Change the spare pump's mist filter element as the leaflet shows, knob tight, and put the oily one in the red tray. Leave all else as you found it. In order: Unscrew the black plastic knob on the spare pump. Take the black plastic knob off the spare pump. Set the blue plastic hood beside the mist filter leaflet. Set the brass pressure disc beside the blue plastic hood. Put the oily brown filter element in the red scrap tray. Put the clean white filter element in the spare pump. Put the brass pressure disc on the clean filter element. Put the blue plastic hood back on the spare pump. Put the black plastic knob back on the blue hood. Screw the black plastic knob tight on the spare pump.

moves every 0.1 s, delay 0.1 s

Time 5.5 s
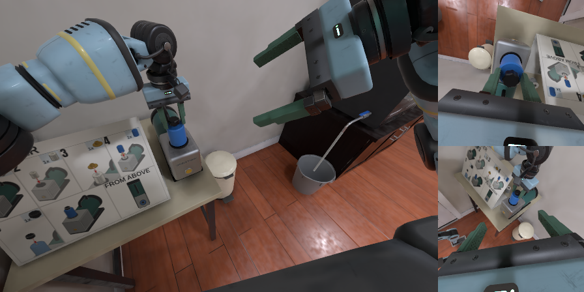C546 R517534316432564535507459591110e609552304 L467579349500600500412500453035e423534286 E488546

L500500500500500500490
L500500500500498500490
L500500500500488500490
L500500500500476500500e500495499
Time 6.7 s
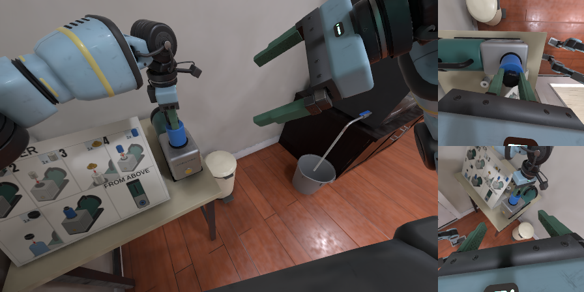C546 R517534316431564535507459591110e609552304 L467579349500600500548500412030e423531285 E488546

L498499497500445500500
L498499496500445500500
L499499496500446500500
L499499495500446500500
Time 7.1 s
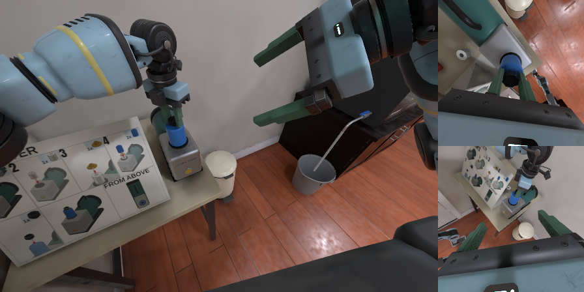C546 R517534316431564534507459591110e609552303 L467579350500600500594500466030e423531285 E488546

L500499495500445500500
L500499495500445500500
L501499495500446499500
L501499495500446499500e498493499
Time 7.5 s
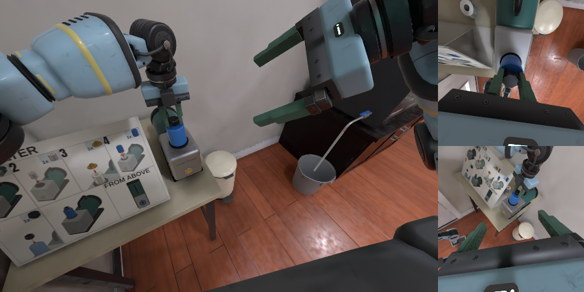C546 R517534316432564534507459591110e609552303 L466579350500600500589500546030e423530285 E488546

L502499495500446499500
L502500496500446499500
L503499496500446499500
L503499497500446499500
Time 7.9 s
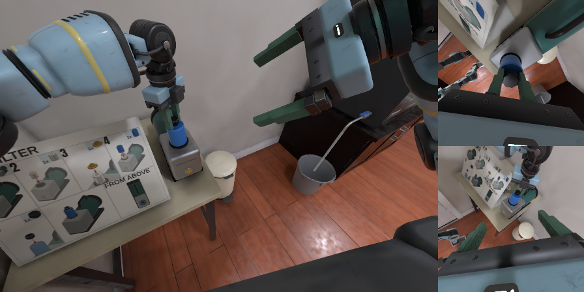C546 R517534316432564535507459591110e610552304 L466579349499600500526500596030e424528285 E488546

L503500497501446499500
L503500498501449499500
L503500498501468499500
hold
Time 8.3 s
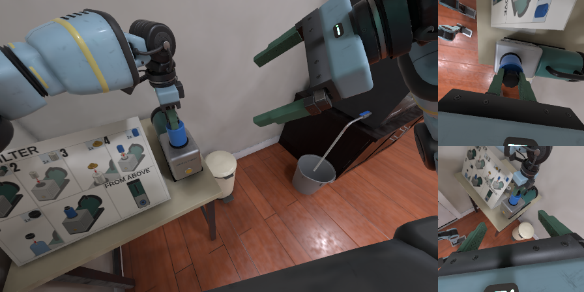C546 R517534316432564535507459591110e610552304 L466579349500600500450500587030e424526284 E488546

hold
hold
L500500500500500500500
hold
hold
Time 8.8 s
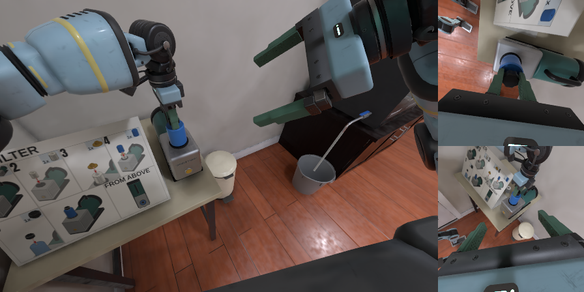C546 R517534316432564535507459591110e609552304 L466579349500600500449500586030e424526285 E488546

hold
L501500500500500500513
hold
hold
hold
